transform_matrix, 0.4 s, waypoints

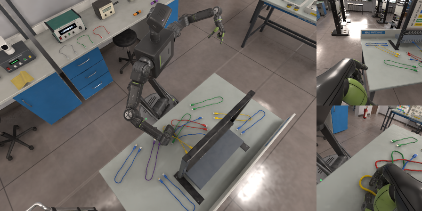R 312 -384 -2, -35 4 -94, 10 99 0, 7, tips 17 31 106, 18 63 108, 7 43 74, -10 40 66, -22 39 60. L 332 421 288, -11 -63 -77, -99 17 1, 72, tips 15 12 123, 16 -105 124, 6 -44 75, -10 -40 67, -21 -39 60. Base. Camera 604 -819 1322, -30 40 -87, 85 52 -6
right matrix: -0.932 0.103 -0.347 0.312 0.095 0.995 0.040 -0.384 0.349 0.004 -0.937 -0.002; gripper: 0.007; thumb: 0.017 0.031 0.106; index: 0.018 0.063 0.108; middle: 0.007 0.043 0.074; ring: -0.010 0.040 0.066; little: -0.022 0.039 0.060
left matrix: -0.124 -0.986 -0.114 0.332 -0.758 0.169 -0.630 0.421 0.640 0.008 -0.768 0.288; gripper: 0.072; thumb: 0.015 0.012 0.123; index: 0.016 -0.105 0.124; middle: 0.006 -0.044 0.075; ring: -0.010 -0.040 0.067; little: -0.021 -0.039 0.060
base: 0.000 0.000 0.000

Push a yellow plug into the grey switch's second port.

right matrix: -0.932 0.103 -0.347 0.311 0.095 0.995 0.040 -0.384 0.350 0.004 -0.937 -0.005; gripper: 0.008; thumb: 0.018 0.031 0.106; little: -0.021 0.039 0.060
left matrix: -0.124 -0.986 -0.114 0.332 -0.758 0.169 -0.630 0.421 0.640 0.009 -0.768 0.288; index: 0.016 -0.106 0.124; little: -0.021 -0.038 0.061
